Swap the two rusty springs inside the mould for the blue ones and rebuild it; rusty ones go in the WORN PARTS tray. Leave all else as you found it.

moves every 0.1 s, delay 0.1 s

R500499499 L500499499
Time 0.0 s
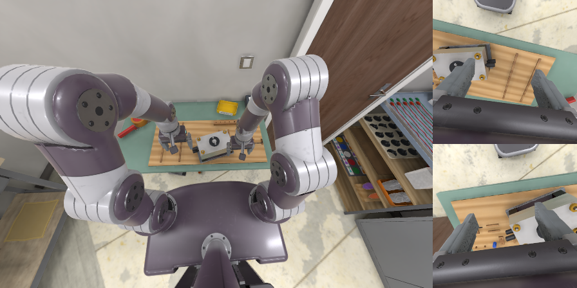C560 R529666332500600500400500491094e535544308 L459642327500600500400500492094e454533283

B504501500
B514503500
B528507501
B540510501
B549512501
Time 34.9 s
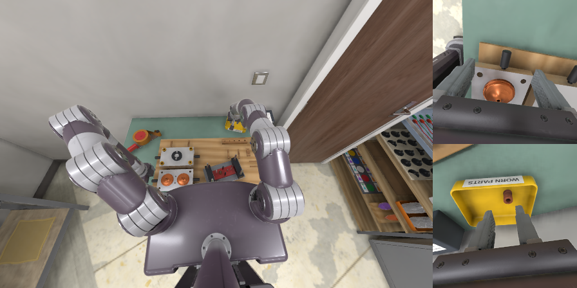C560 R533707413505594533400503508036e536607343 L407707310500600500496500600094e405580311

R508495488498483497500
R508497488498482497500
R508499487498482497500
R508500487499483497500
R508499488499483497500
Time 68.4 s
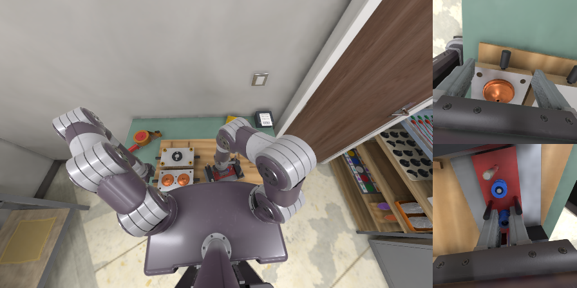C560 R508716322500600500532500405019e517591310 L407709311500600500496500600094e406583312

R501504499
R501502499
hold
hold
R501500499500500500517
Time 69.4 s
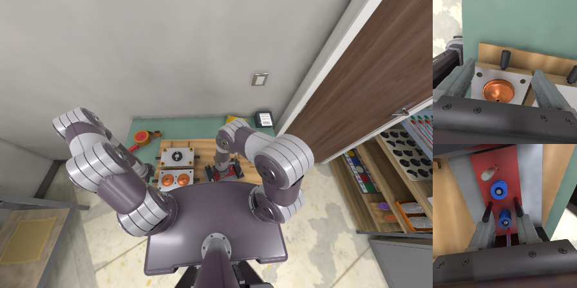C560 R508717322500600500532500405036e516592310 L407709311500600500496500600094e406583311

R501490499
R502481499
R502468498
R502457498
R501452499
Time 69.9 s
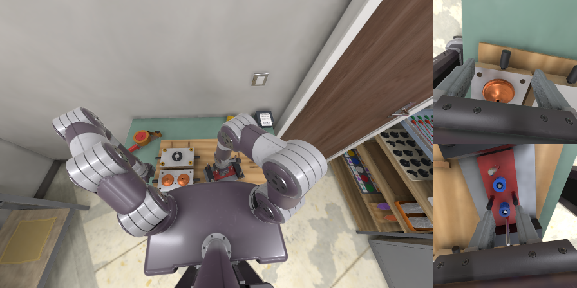C560 R508706321500600500532500405036e518584308 L407709310500600500496500600094e406583311

R498452499500501500514
R483462495499504500500
R468474491499507500527e492487481
R457486488499510500500e496496488 Le497500502
R451495487499511500517e476504491 Le497500502
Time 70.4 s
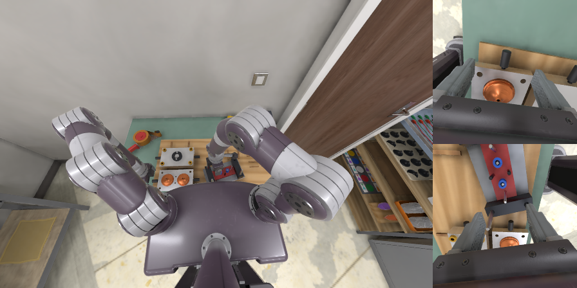C560 R499686319500600500525500403068e520566298 L407708311500600500496500600094e406582312

R449500487500511500500
R452505487500511500509
R461519489499509501500
R472533492499506502500
R485542495500503501500
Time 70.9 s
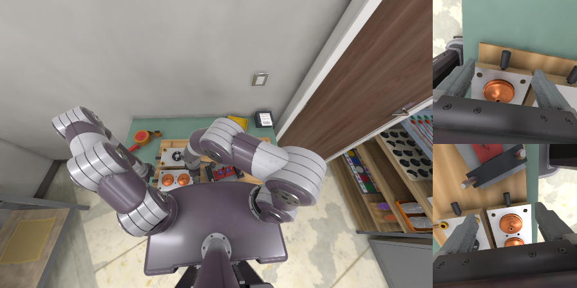C560 R476690314502600500507500400094e506573295 L407709311500600500496500600094e406582312

R495544498500501501500
R500535499
R501523499
R501511499
R502503499
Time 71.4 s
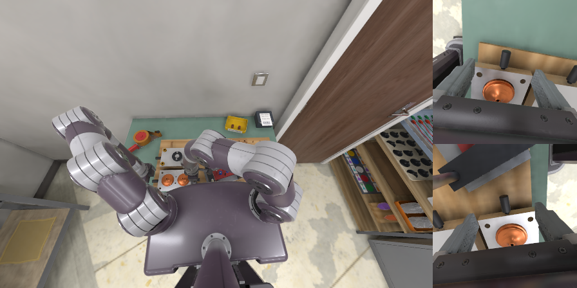C560 R472710313501600499504499400094e497589298 L407709311500600500496500600094e406582312

hold
hold
R501508499500500500477 L500508499500500500477
R502517499500500500460 L500518499500500500460
R502525499501500501460 L499525499500500500460
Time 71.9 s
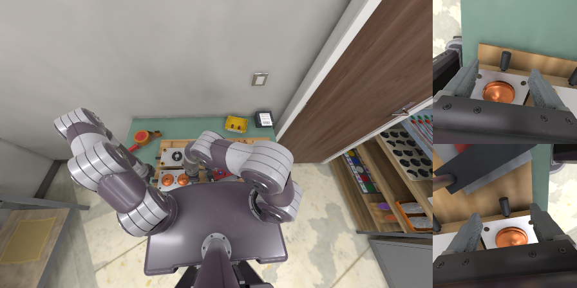C560 R472713313501600500504500400064e497591298 L407712311500600500496500600067e405584313

R502528499501500501484 L499528499500500500484
R502523498 L500523499
R502514498 L501514499500500500500
R502506499 L502506499
R501502499 L502501499
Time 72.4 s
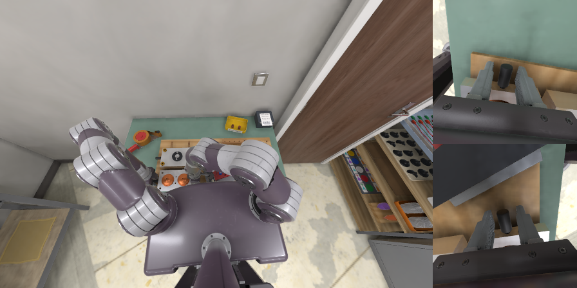C560 R473724312500600500504500400038e495602299 L406723311500600500496500600038e403597314

hold
R501499499500500500462 L501499499500500500462
hold
hold
hold
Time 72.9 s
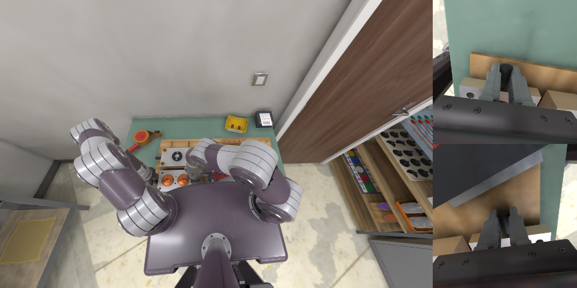C560 R473725312500600500504500400019e495602299 L406724311500600500497500600018e403597314

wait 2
R501489500 L501490499
R501478500 L501479499
R500463500 L499462500
R501453498 L501452499
R502449498 L501448499
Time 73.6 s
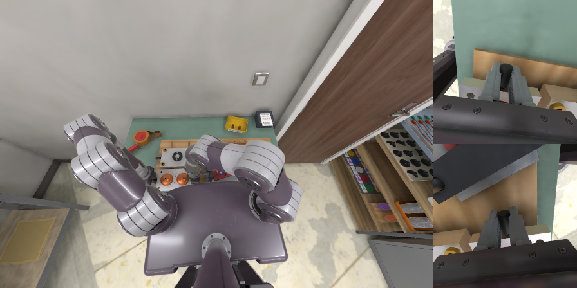C561 R474720312500600500505500400019e497595298 L407719310501600499496501600019e405589312

R502449499 L502448500
R505449501 L504449501
R511452503500499500500 L510453501501499501500
R524461506500497500500 L524461501501497501500
R536466509500496500500e530477499 L537472502501496501500
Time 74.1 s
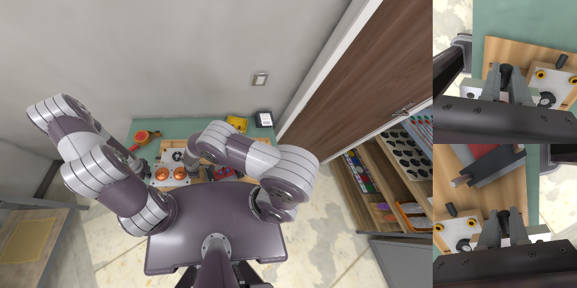C560 R475694312500600500505500400019e505574295 L408693310501600499496501600019e413564306

R544478511500495500500e530486502 L545484502501495501500
R545489513500495500500 L547492502501495502500
R546494513500495500500 L548496501500495501500
R544495513501495500500 L547496501501495501500
R544496512501495500500 L548496501501495501500
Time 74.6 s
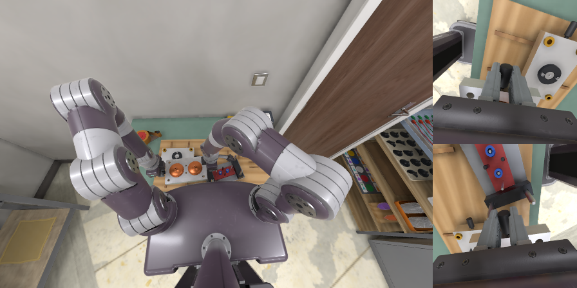C561 R498685319500600499514499401019e520565296 L432685311501600499487501599019e432558311

R545496513501495499500 L549495500500495501500
R546495513501495499500 L550490501501495500500
R546496512501496499500 L550491502501495500500
R546496512500496498500 L551493502501496499500
R545497512500496498500 L550495502501496498500
